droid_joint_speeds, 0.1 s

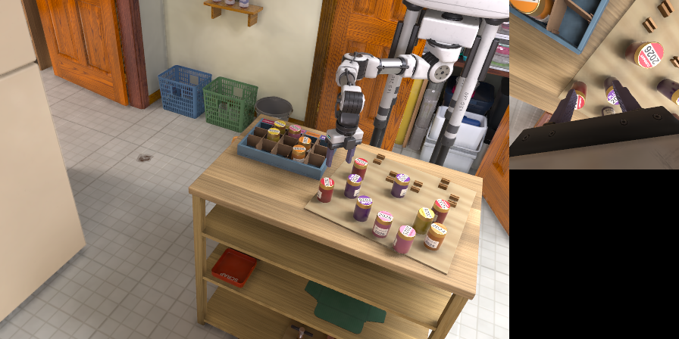R joints 57 92 -85 75 91 -96 -27, 814 -207 969, -1 0 -100, -71 71 1, 66. Torso joints 661. Base. Camera 1989 -33 1783, -74 -30 -60, -42 91 6

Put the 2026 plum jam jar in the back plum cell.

[-0.61, 0.07, -0.12, -0.53, 0.06, 0.09, 0.08, 0.40, 0.017, 0.000, 0.000, 0.00]
